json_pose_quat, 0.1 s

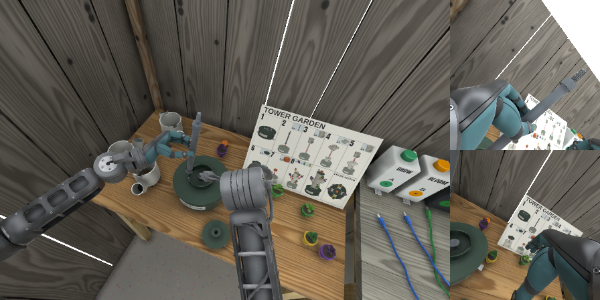R 479 -83 251, 0 0 -100, 100 0 0, 96, tips 15 -12 123, 21 106 124, 4 106 125, -13 107 122. L 488 121 284, 42 -89 -17, -90 -39 -17, 14, tips 15 -31 124, 19 -60 126, 4 -59 125, -12 -56 122. Base. Camera 202 -142 779, 54 28 -79, 52 -85 5
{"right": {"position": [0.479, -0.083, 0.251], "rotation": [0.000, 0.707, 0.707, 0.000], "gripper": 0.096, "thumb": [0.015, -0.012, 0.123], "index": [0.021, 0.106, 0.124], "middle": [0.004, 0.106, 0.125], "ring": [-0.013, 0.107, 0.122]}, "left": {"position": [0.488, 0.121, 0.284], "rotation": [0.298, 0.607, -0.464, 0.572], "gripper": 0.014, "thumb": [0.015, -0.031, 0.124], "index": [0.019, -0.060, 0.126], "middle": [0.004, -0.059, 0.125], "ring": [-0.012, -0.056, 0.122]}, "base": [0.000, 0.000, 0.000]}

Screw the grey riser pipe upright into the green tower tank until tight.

{"right": {"position": [0.479, -0.084, 0.251]}, "left": {"position": [0.506, 0.110, 0.271], "rotation": [0.324, 0.575, -0.438, 0.611], "gripper": 0.000, "thumb": [0.016, -0.061, 0.112], "index": [0.020, -0.041, 0.118], "middle": [0.004, -0.051, 0.121], "ring": [-0.012, -0.052, 0.120]}}
